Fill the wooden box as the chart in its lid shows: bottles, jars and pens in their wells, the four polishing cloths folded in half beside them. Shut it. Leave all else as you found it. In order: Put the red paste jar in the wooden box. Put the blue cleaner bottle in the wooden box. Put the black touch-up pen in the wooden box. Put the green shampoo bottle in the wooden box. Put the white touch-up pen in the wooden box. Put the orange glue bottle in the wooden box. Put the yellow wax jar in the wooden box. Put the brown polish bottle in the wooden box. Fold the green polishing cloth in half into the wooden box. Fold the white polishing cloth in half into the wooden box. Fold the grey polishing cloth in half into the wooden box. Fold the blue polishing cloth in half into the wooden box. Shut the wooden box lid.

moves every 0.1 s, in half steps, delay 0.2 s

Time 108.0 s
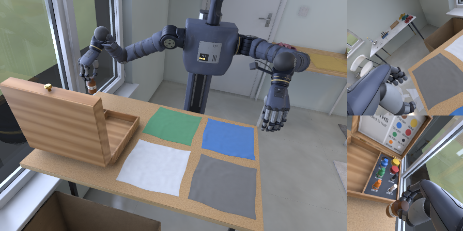C535 R407639514500600500445500417017t516530624i524561625m506564625r490543556l478542551e430639597 L594620424500600500524500597056t515488624i521418626m504418625r488417622l472415609e650591507

R499498427
R499498425e473436469
R499498425498498500500e475428468
R499500425e477418468
R499500425
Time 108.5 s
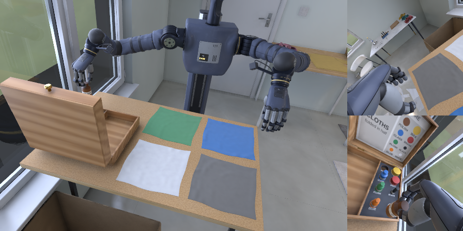C535 R407638494500600501446501416017t516530624i524561625m506564625r490543556l478542551e422623588 L594620424500600500524500597056t515488624i521418626m504418625r488417622l472415609e650591507

R497500425498498500500
R495498425
R496498427
R497498425
R499498423498498498500
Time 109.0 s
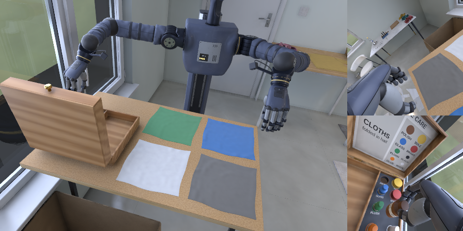C535 R405638474500600501447501415017t516530624i524561625m506564625r490543556l478542551e421585575 L594620424500600500524500597056t515488624i521418626m504418625r488417622l472415609e650591507

R499500423
R499500425498498500500
R499500425
R499500425498498500500
R498506431
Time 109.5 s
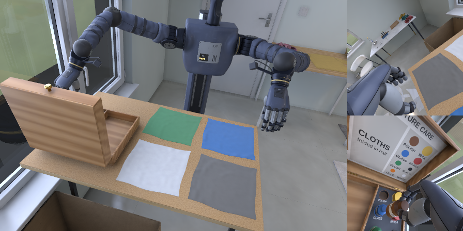C535 R405638454500600501448501415017t516530624i524561625m506564625r490543556l478542551e430574552 L594620424500600500524500597056t515488624i521418626m504418625r488417622l472415609e650591507

R498516439
R499532455
R499546474
R500552490
R500550498
